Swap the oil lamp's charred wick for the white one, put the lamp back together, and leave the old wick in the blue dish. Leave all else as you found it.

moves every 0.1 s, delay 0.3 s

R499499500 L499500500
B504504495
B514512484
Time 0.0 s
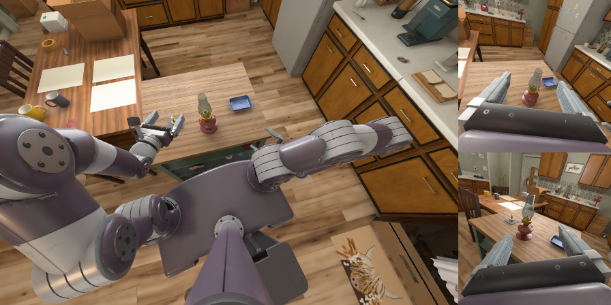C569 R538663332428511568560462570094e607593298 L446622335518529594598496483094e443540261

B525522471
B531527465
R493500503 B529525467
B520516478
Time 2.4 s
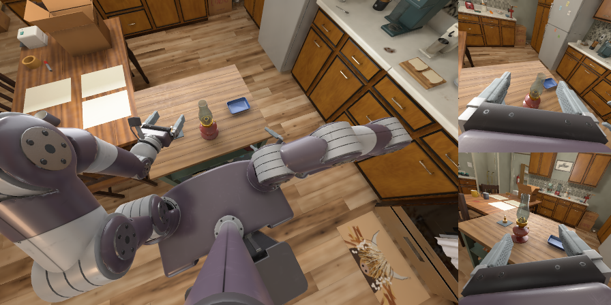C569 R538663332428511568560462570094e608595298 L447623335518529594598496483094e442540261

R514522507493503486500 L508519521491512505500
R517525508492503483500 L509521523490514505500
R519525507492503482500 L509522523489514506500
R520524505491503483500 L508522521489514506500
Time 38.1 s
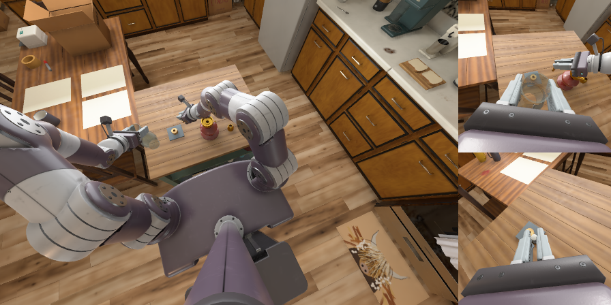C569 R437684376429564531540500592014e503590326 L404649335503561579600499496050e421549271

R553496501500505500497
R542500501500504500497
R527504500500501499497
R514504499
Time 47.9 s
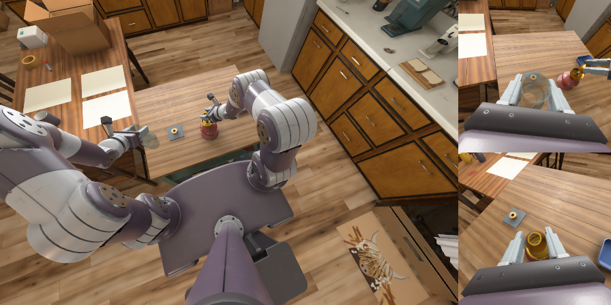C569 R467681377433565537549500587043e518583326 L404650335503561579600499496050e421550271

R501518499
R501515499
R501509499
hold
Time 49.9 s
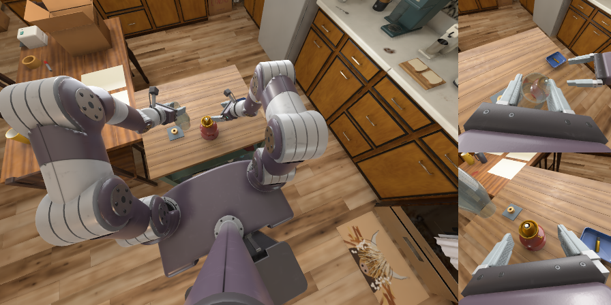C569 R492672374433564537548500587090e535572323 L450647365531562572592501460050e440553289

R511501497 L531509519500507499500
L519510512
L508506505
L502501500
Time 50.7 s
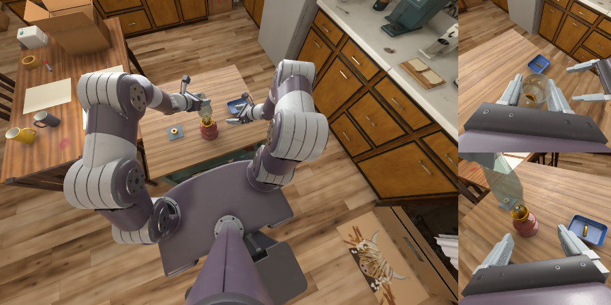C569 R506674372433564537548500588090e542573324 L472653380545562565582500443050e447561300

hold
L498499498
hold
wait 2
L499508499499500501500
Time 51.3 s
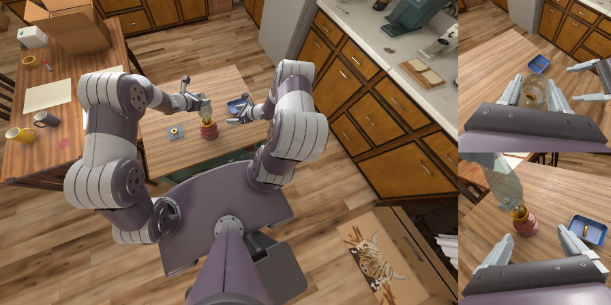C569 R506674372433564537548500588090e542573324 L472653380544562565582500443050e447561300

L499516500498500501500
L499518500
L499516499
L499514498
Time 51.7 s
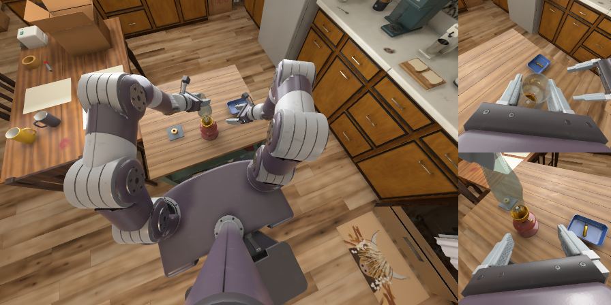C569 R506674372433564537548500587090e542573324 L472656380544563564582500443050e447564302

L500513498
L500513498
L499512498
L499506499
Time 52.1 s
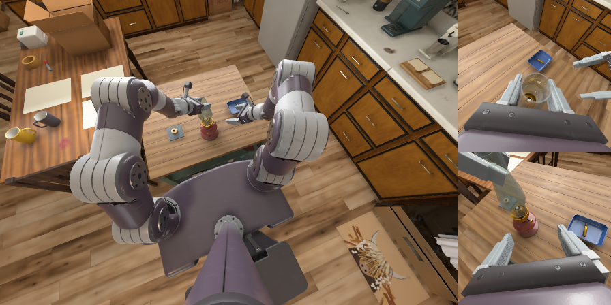C569 R506674372433564537548500587090e542573324 L472663380544563564582500443050e447569305

hold
hold
L499500498500500500535
hold
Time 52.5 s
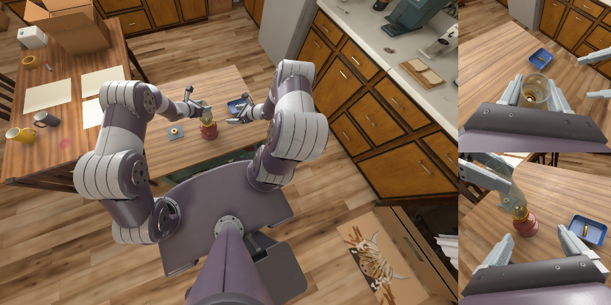C569 R506674372433564537548500587090e542573324 L472667381544563564582500443050e447571306

hold
hold
L497494494
L492487486
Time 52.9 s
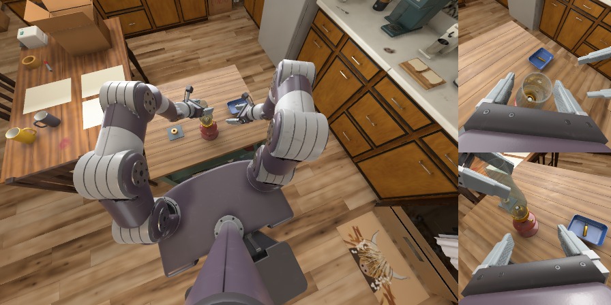C569 R506674372433564537548500588090e542573324 L472667380544563564582500443085e447571306

L485479477500500500509
L479475469
L475475464
L474478462
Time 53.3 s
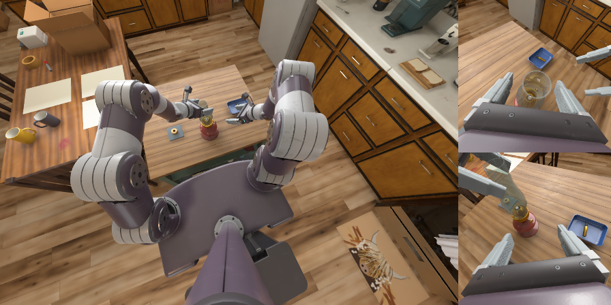C569 R506674372433564537548500588090e542573324 L470664377544563564583500444085e445566302

L475481464
L476484465
L480488471
L486491479
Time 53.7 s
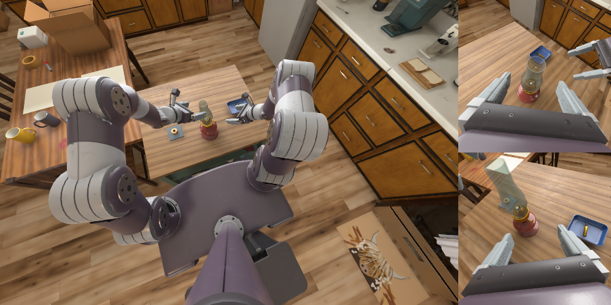C569 R506674372433564537548500588090e542573324 L460654363544563564583500444094e439555291

L492494488
hold
L499499498
hold
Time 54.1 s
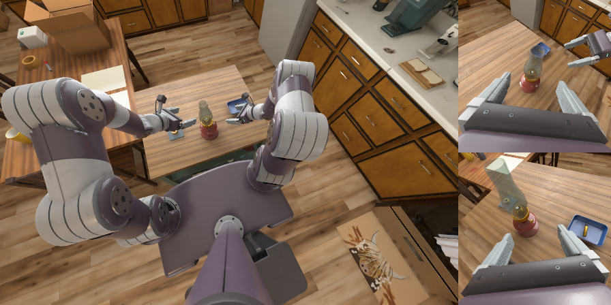C569 R506674372433564537548500588090e542573324 L452650352544563564583500444094e436551284

R500499499
hold
hold
hold
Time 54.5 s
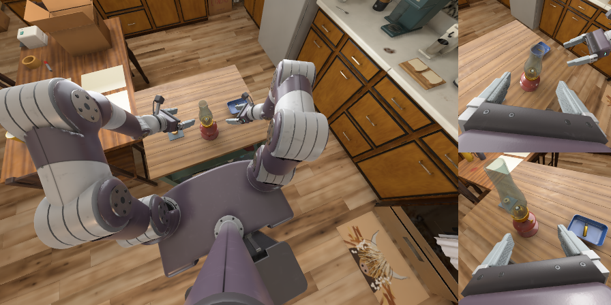C569 R506674372433564537548500588090e542573324 L452649352544563564583500444094e436551284

hold
hold
hold
hold
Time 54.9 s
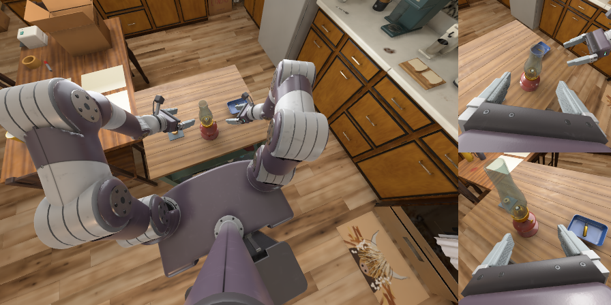C569 R506674372433564537548500587090e542573324 L452649352544563564582500443094e436551284

hold
hold
hold
hold
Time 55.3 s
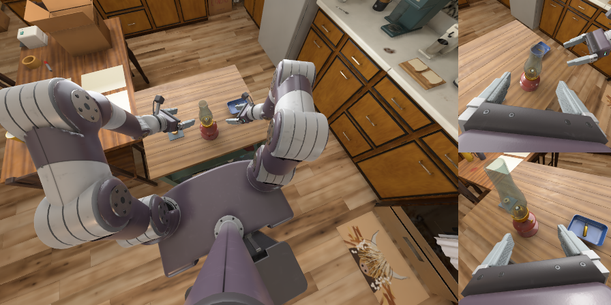C569 R506674372433564537548500588090e542573324 L452649352544563564582500443094e436551284

done
